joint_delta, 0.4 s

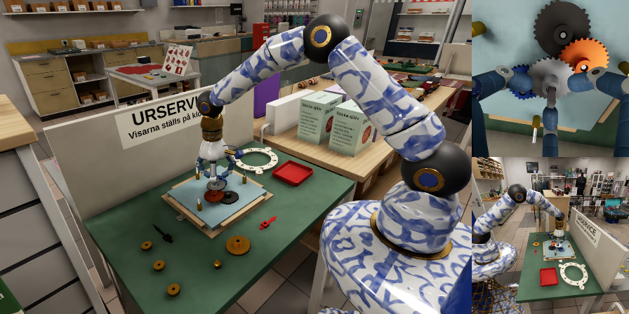R joints -3 43 19 86 -16 53 -48, 567 146 68, 0 0 -100, 26 97 0, 41, tips 0 -29 132, 25 14 132, -24 14 132. Torso joints 524. Base. Camera 11 580 549, 63 -60 -49, -70 -72 -2

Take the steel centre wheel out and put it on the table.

R498509497506496484502501t500500500i500500500m500500500 B500500500
